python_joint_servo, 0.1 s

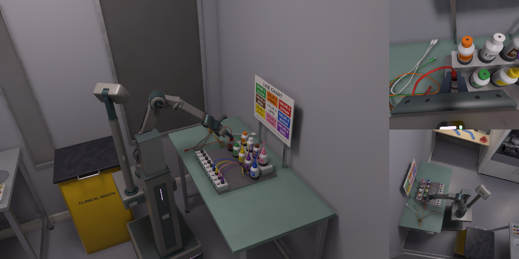R joints 117 17 12 115 -138 -7 129, -80 -570 127, -7 -70 -72, -99 10 0, 12. Torso joints 426. Base. Camera -1606 340 1295, 78 -33 -53, -44 -89 -9
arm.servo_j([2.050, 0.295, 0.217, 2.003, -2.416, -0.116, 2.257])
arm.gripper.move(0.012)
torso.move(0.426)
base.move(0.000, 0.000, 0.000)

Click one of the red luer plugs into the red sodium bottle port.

arm.servo_j([2.047, 0.291, 0.214, 2.004, -2.417, -0.120, 2.260])
arm.gripper.move(0.000)
